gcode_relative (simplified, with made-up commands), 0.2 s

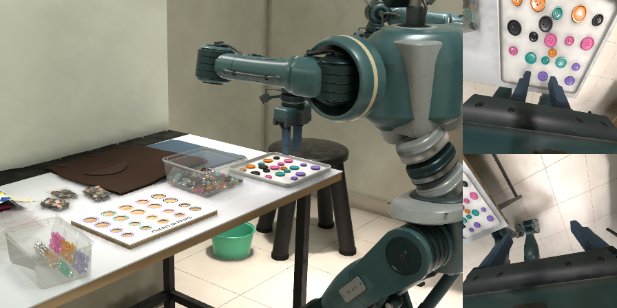R 353 -293 221, 0 0 -100, -4 -100 0, 110. L 376 14 77, 0 0 -100, 11 -99 0, 35. Base. Camera -876 1332 602, 72 -63 -29, -66 -75 1

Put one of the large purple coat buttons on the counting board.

T1 G91 G1 X-0.4 Y-2.5 Z0.0 A0.0 B0.0 C-0.3 S110.0
T2 G91 G1 X-14.3 Y-9.0 Z-19.4 A-0.3 B0.3 C0.6 S34.5
